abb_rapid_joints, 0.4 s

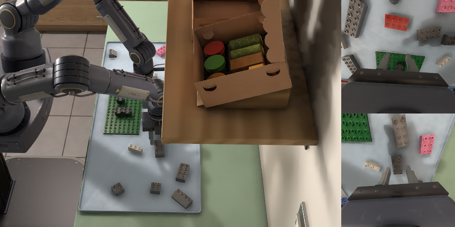R joints 4 58 13 77 -39 54 -68, 572 -163 58, 0 0 -100, 99 10 0, 43. L joints -24 59 -5 83 -20 47 37, 515 13 71, 1 0 -100, 2 -100 0, 43. Torso joints 532. Base. Camera 646 -1363 1449, -2 69 -72, 100 2 -1
T_ROB_R: MoveAbsJ [4.4,57.8,12.8,76.5,-39.1,54.1,-67.5], vmax, fine, tool0;
T_ROB_R: g_MoveTo 43.1;
T_ROB_L: MoveAbsJ [-24.3,59.2,-5.0,82.8,-20.2,47.0,37.4], vmax, fine, tool0;
T_ROB_L: g_MoveTo 43.0;
Set_torso [531.8];
Set_base [0.0,0.0,0.0];

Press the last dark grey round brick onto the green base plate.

T_ROB_R: MoveAbsJ [4.4,57.8,12.8,76.6,-39.1,54.1,-67.5], vmax, fine, tool0;
T_ROB_L: MoveAbsJ [-17.5,70.3,-3.6,55.5,-18.5,60.9,28.0], vmax, fine, tool0;
Set_base [0.2,0.0,0.0];
